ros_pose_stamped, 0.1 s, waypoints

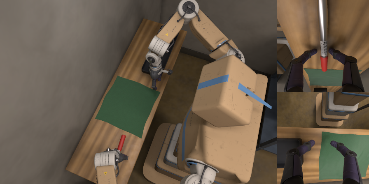R 318 -193 89, -17 9 -98, 1 100 9, 44, tips 0 -31 146, 0 30 146. L 373 234 16, 3 -25 -97, 99 11 0, 31, tips 0 24 146, 0 -24 146. Base. Camera 198 368 1179, 17 -39 -90, -93 -38 -1
right_pose: {position: {x: 0.3176, y: -0.1927, z: 0.0894}, orientation: {x: 0.000, y: -0.995, z: -0.043, w: 0.086}}
right_gripper: {position: 0.0437}
right_thumb: {thumb_x: 0.0000, thumb_y: -0.0307, thumb_z: 0.1460}
right_index: {index_x: 0.0000, index_y: 0.0296, index_z: 0.1464}
left_pose: {position: {x: 0.3728, y: 0.2342, z: 0.0162}, orientation: {x: 0.662, y: 0.738, z: -0.086, w: 0.096}}
left_gripper: {position: 0.0313}
left_thumb: {thumb_x: 0.0000, thumb_y: 0.0242, thumb_z: 0.1458}
left_index: {index_x: 0.0000, index_y: -0.0237, index_z: 0.1463}
base: {forward: 0.0000, left: 0.0000, turn_left: 0.000}

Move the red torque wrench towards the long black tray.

right_pose: {position: {x: 0.3177, y: -0.1926, z: 0.0892}, orientation: {x: 0.000, y: -0.995, z: -0.043, w: 0.087}}
right_gripper: {position: 0.0445}
right_thumb: {thumb_x: 0.0000, thumb_y: -0.0312, thumb_z: 0.1463}
right_index: {index_x: 0.0000, index_y: 0.0298, index_z: 0.1469}
left_pose: {position: {x: 0.3731, y: 0.2344, z: 0.0155}, orientation: {x: 0.663, y: 0.737, z: -0.087, w: 0.096}}
left_gripper: {position: 0.0231}
left_thumb: {thumb_x: 0.0000, thumb_y: 0.0202, thumb_z: 0.1458}
left_index: {index_x: 0.0000, index_y: -0.0187, index_z: 0.1464}
base: {forward: -0.0003, left: 0.0000, turn_left: 0.000}
